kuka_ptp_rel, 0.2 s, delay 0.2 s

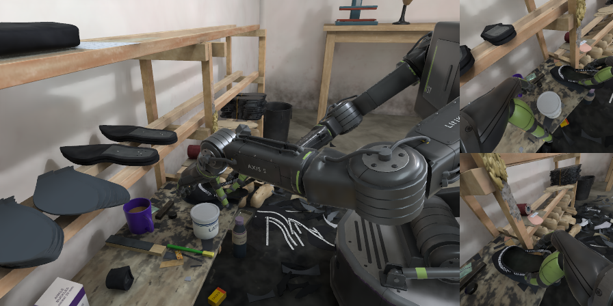R joints 48 -6 -77 51 -10 -83 162, 612 2 366, 71 18 -68, 23 -97 -1, 55, tips 15 11 124, 21 79 126, 3 83 126, -12 71 122, -28 75 109. L joints 62 41 -69 71 81 -47 6, 612 204 452, -9 -25 -96, -94 35 0, 96, tips 15 12 123, 21 -106 124, 4 -106 125, -13 -107 122, -28 -104 102. Torso joints 18. Camera 366 800 871, 27 -87 -42, -96 -29 -1

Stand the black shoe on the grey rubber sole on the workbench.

R: PTP_REL {A1 0.29, A2 -2.51, A3 -0.38, A4 -6.30, A5 -0.13, A6 3.65, A7 1.19}
R: GRIP(40.5)
R: SET_ring({ring_x 0.0, ring_y 1.1, ring_z 0.0})
